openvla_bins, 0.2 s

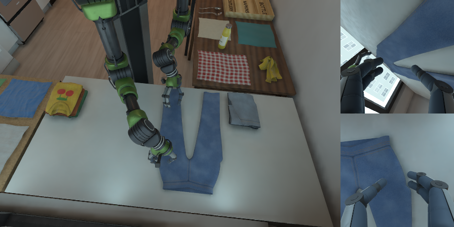R -37 216 763, -2 65 76, -100 -8 4, 44, tips 0 -31 145, 12 30 147, -12 30 146. L 18 -51 862, 0 97 24, 73 -16 66, 60, tips 0 39 146, 12 -38 147, -12 -38 147. Base. Camera 838, 3 -48 -88

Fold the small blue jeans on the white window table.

128 128 128 128 128 128 89 128 128 128 128 128 128 128 128 128 117 119 145 154 165 152 121 128 128 128 128 128 128 128 128 128 128 128 128
